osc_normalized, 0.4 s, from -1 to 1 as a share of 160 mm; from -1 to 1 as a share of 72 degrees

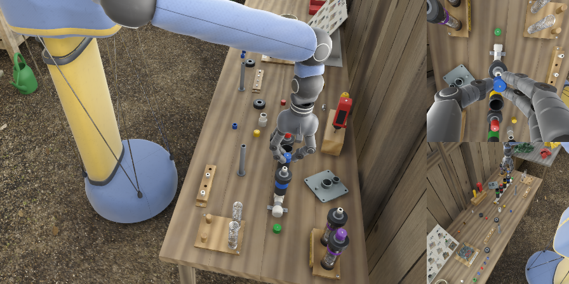R 827 -560 224, -3 0 -100, -100 4 3, 12, tips 0 -18 175, 15 15 178, -15 17 178. Base. Camera 720 -1337 1019, -11 70 -70, 99 16 0

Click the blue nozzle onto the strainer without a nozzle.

[-0.004, -0.004, -0.206, 0.000, 0.000, 0.000, 1.00, 0.000, 0.037, -0.025, 0.000, -0.031, -0.021, 0.000, -0.026, -0.019, 0.000, 0.000, 0.000]
